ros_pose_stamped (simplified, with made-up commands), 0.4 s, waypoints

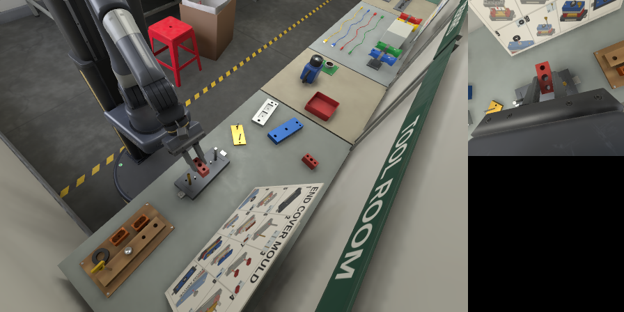R 465 -93 135, 59 -7 -80, -13 -99 0, 25. Base. Camera 711 -314 721, -26 46 -85, 78 62 9
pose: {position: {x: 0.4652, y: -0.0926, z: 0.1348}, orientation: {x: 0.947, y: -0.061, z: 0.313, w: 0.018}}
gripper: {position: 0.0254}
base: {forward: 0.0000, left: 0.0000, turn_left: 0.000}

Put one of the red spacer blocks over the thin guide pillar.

pose: {position: {x: 0.4423, y: -0.1245, z: 0.1355}, orientation: {x: 0.949, y: -0.004, z: 0.315, w: 0.002}}
gripper: {position: 0.0000}
base: {forward: 0.0000, left: -0.0002, turn_left: 0.000}
